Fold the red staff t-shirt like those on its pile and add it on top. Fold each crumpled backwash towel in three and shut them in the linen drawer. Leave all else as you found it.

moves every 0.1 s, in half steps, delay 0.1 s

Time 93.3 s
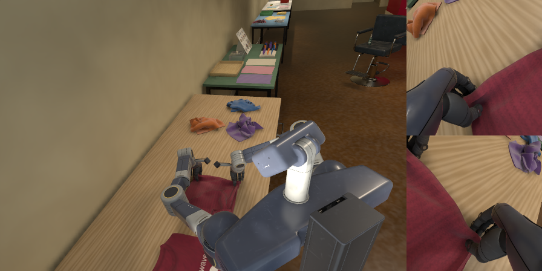C533 R522743503500599485500515599010t517536623i521561625m504561624r487559622l472560609e596661486 L473743517496599485474485405010t515464623i521439625m504438624r487442621l473440609e459685422

L498504493
Rt500517494i499488497m500495498l500499500
R501504496m500494498r500497499 Lt502483494i499511497m501506499r500501500l500501500
Rl500499500
Rt501518494i500487496m501493498r500496499l500498500 Li499512496
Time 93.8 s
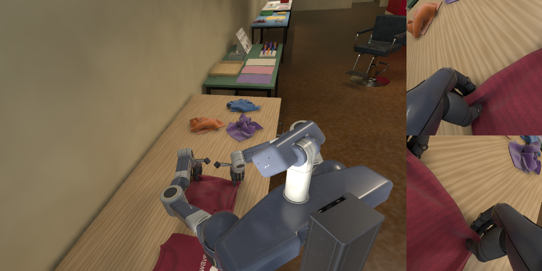C533 R522743503500599485500515599008t517537623i520561625m504560625r488557622l472558609e596661486 L473743516496599486474485405009t515463623i521439625m504439625r487443622l473442609e458685422

Rt501518493i500486495 Lt502482493i499513496m500507498r500502500l500501500
hold
R502498494500500500500t500519492m500493497r500497499l500499500 L496498495
R500488493 L496488492502500501500m500507497l500501500e491488496
R500478493503500500500 L496478492503500500500t502481493
R500472493 L499472492r500501500
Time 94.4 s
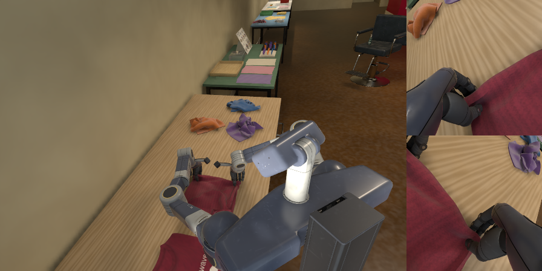C533 R522742502499599485500515599008t517537623i521560625m504559625r487556622l472556609e597660486 L472742516496599486474485405008t515463623i521440625m504440625r487445622l473443609e457684421

R500472493503500500500e498480496 L499472492503500500500i499512496
R500472493504500501500 L499472494503500500500l500501500
R498468489506500499500 L497466490504500498500
R496460485506500499500 L495458484506500499500t503480492m500507498
